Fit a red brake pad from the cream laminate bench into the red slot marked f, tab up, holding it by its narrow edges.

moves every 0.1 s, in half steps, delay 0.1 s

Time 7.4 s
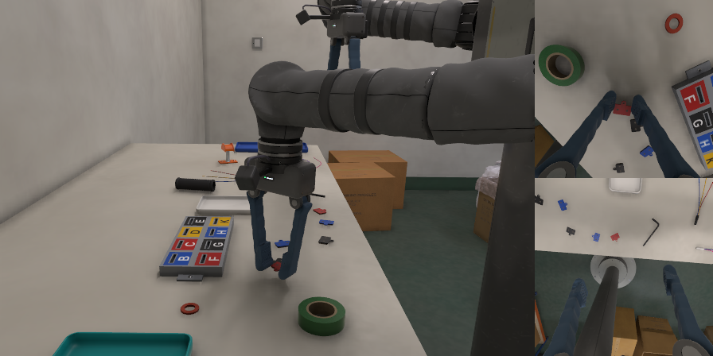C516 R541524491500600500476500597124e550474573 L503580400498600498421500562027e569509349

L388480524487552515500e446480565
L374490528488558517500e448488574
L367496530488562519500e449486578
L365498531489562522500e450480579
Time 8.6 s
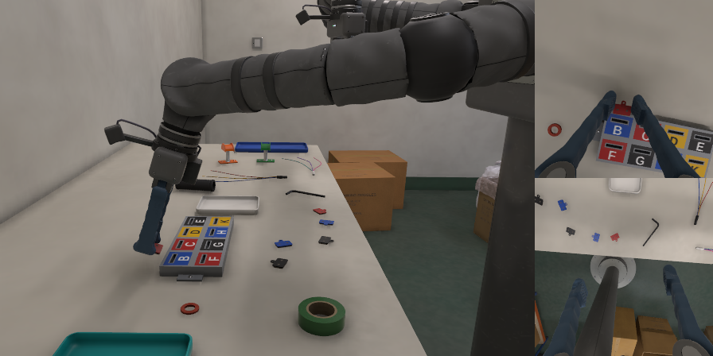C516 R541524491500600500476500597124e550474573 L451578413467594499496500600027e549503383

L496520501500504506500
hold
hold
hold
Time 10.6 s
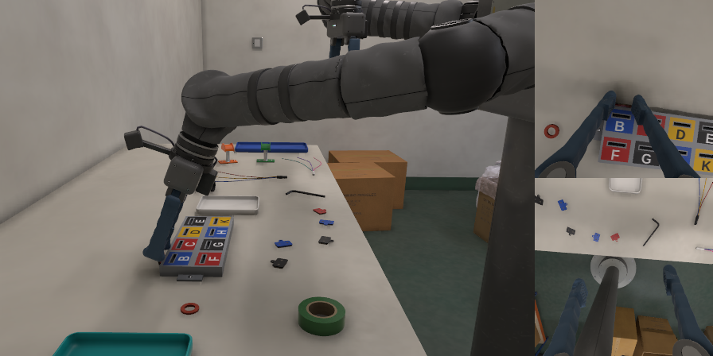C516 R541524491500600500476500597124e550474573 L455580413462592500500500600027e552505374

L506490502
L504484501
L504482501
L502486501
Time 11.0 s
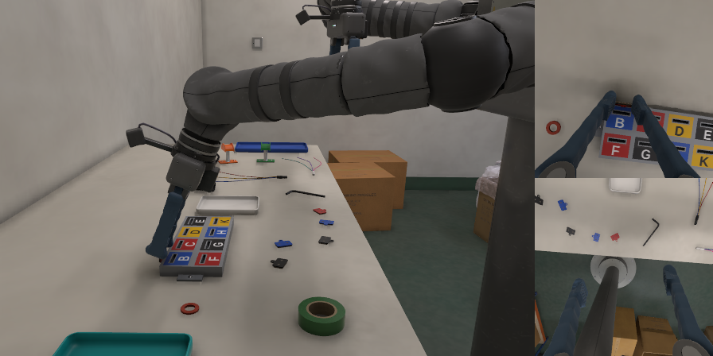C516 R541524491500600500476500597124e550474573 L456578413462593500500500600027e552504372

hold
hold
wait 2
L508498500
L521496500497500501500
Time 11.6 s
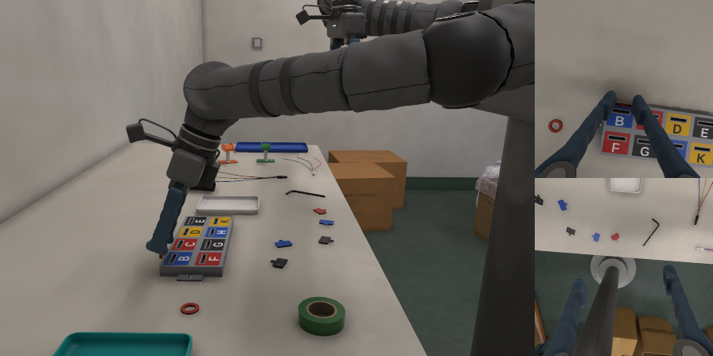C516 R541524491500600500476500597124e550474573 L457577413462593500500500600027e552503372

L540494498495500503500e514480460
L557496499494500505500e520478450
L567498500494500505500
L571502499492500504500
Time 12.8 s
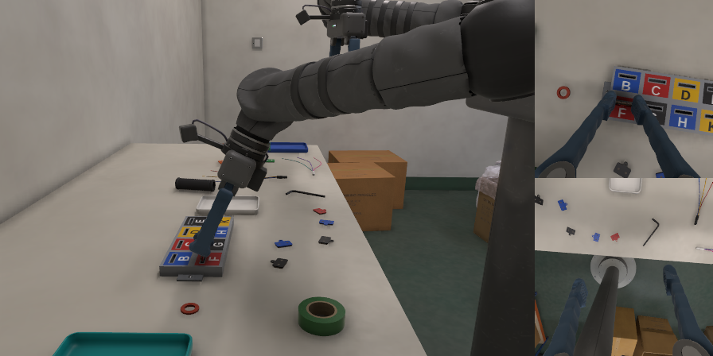C516 R541524491500600500476500597124e550474573 L473578413458591494500506600027e558500359

L497506501504500487500
L497508501509500484500
L498510499512500483500
L499512497510500486500
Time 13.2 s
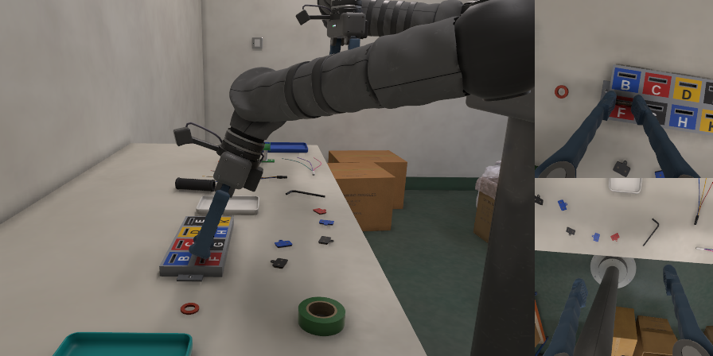C516 R541524491500600500476500597124e550474573 L473579414464593496500505600027e557500361

L499512497507500490500
L498512499
hold
L500506500
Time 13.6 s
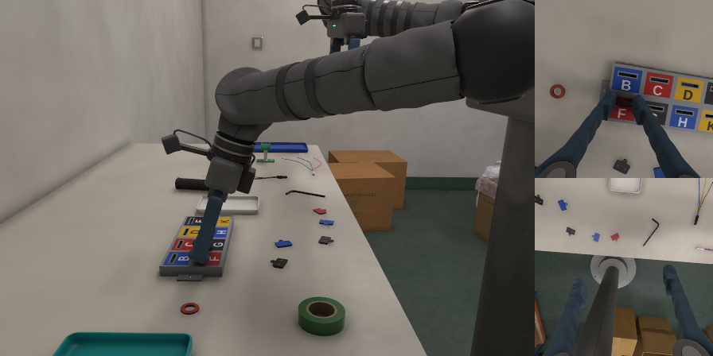C516 R541524491500600500476500597124e550474573 L473581413470595500500500600027e557501362

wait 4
L500502500500500500519
hold
hold
hold
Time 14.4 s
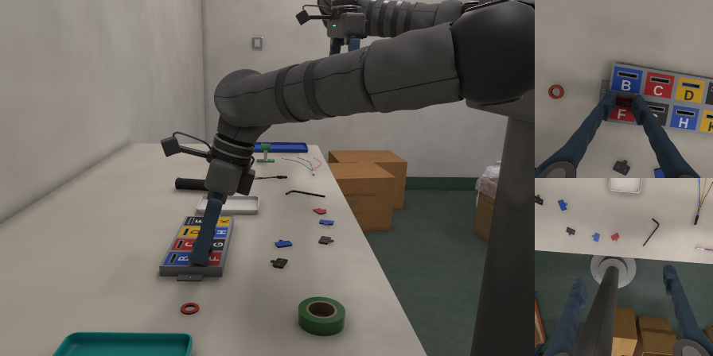C516 R541524491500600500476500597124e550474573 L473581413470595500500500600027e557501362

hold
hold
L499496496
L499484496
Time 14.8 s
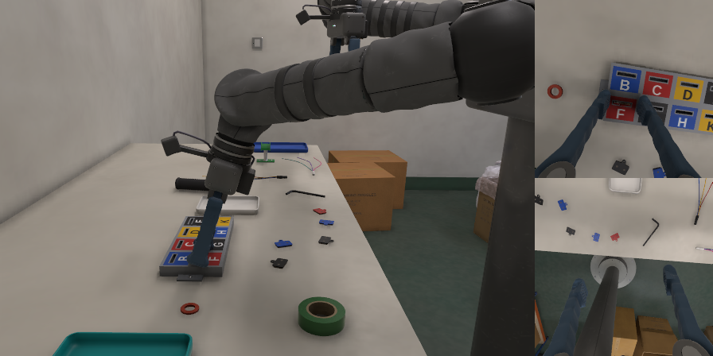C516 R541524491500600500476500597124e550474573 L473581414470595501501500600045e557501362

L499464497500500500514
L500440500
L499418502500500500534
L500400500
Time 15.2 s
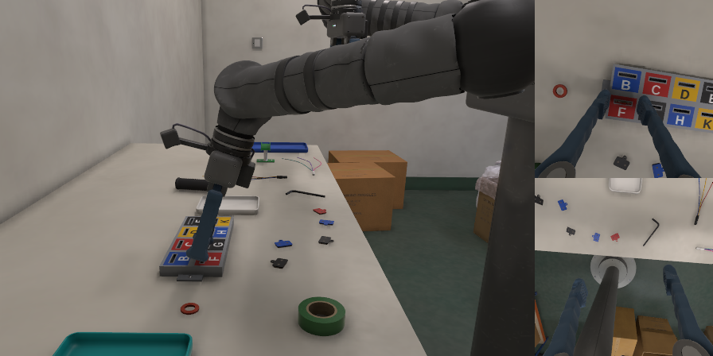C516 R541524491500600500476500597124e550474573 L473577413470595500500500600048e557498362

L500390500
L500392500
L500408500
L500432500e501470496
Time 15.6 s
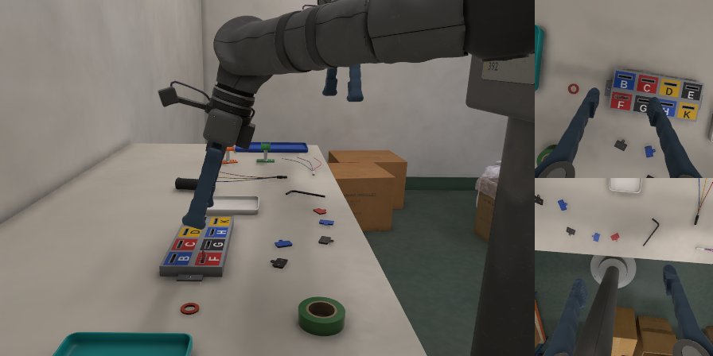C516 R541524491500600500476500597124e550474573 L473561413470595500500500600080e557489360

L500456500
hold
hold
hold
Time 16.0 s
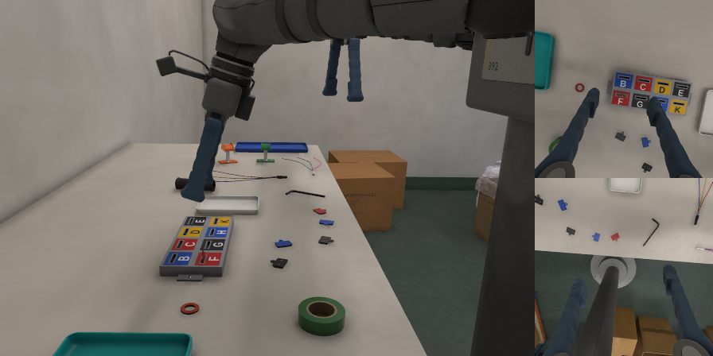C516 R541524491500600500476500597124e550474573 L473552413470595500500500600080e557485359

hold
hold
hold
hold
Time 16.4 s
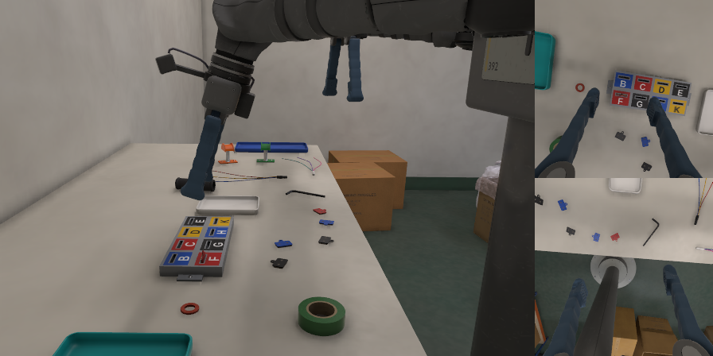C516 R541524491500600500476500597124e550474573 L473551413470595500500500600080e557485359

hold
hold
hold
hold
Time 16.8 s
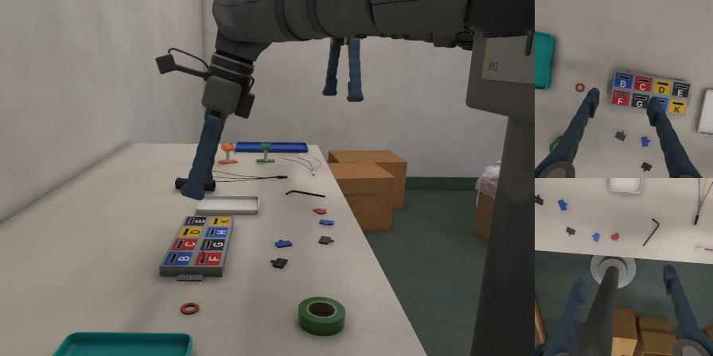C516 R541524491500600500476500597124e550474573 L473551413470595500500500600080e557485359

done
